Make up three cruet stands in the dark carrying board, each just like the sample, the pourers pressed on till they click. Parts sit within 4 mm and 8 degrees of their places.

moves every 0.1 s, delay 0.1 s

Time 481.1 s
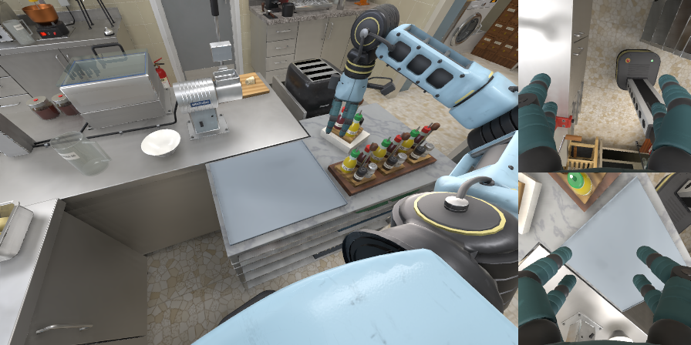C553 R558589365500600500466500406069t519457631i519542631m481542631r481457631e604554307 L384567256500600500587500549111t519566631i519434631m481434631r481566631e395519180 E470552

done
